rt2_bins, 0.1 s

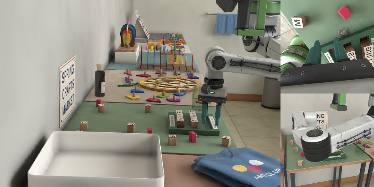R 548 310 65, 0 0 -100, 97 -25 0, 35. Base. Camera 769 1767 508, 2 -97 -24, -100 -3 3

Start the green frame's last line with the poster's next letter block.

0 119 141 126 128 128 118 161 128 128 128
